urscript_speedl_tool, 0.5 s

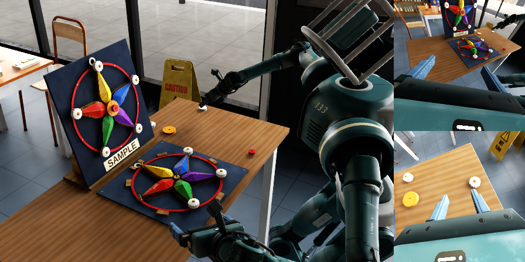R 29 892 1682, -53 72 44, 64 0 77, 54. L -8 685 703, -42 36 84, 91 13 40, 110. Base. Camera 975, -1 53 85, 100 1 0

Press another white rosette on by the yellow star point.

speedl(in_tool([0.010, 0.083, 0.098, -0.11, 0.02, 0.13]), a=5) # right
rq_move(131) # right
speedl(in_tool([0.000, 0.000, 0.000, 0.00, 0.00, 0.00]), a=5) # left
rq_move(0) # left
set_base([0.000, 0.000, 0.000])
